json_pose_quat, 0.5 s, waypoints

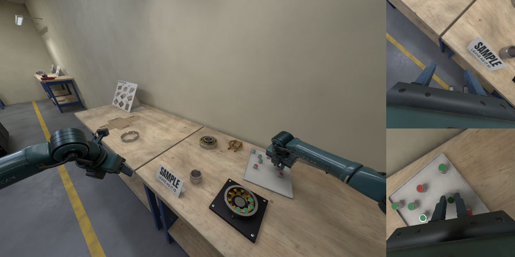R 586 -445 32, 24 -37 -90, -84 -54 0, 21. L 454 257 149, 43 -9 -90, -18 -98 1, 68. Base. Head -1 29. Camera 120 -2 514, 87 -2 -49, -2 -100 0
{"right": {"position": [0.586, -0.445, 0.032], "rotation": [0.109, 0.856, -0.465, 0.198], "gripper": 0.021}, "left": {"position": [0.454, 0.257, 0.149], "rotation": [0.024, 0.970, -0.089, 0.224], "gripper": 0.068}, "base": [0.000, 0.000, 0.000], "head": [-0.020, 0.514]}

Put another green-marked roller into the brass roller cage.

{"right": {"position": [0.585, -0.443, 0.047], "rotation": [0.108, 0.856, -0.465, 0.198], "gripper": 0.015}}
